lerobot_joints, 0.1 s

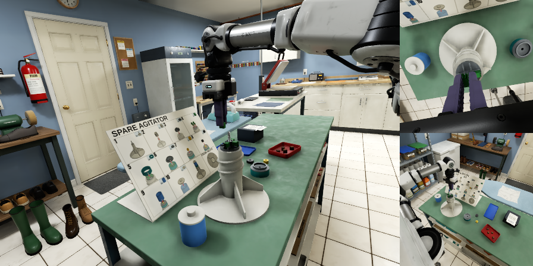R joints -97 111 80 98 69 96 -23, 594 347 262, 1 1 -100, 34 -94 0, 10. Torso joints 683. Base. Camera 155 719 403, 80 -53 -29, -57 -81 -9
{"j1.pos": -96.9, "j2.pos": 110.6, "j3.pos": 80.5, "j4.pos": 97.9, "j5.pos": 68.6, "j6.pos": 95.6, "j7.pos": -23.5, "grip.pos": 9, "t1.pos": 682.7, "forward.pos": 0.0, "left.pos": 0.0, "turn_left.pos": 0.0}

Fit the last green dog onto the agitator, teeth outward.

{"j1.pos": -96.9, "j2.pos": 110.4, "j3.pos": 80.9, "j4.pos": 98.2, "j5.pos": 69.0, "j6.pos": 95.3, "j7.pos": -23.7, "grip.pos": 7, "t1.pos": 682.7, "forward.pos": -0.1, "left.pos": 0.1, "turn_left.pos": 0.0}
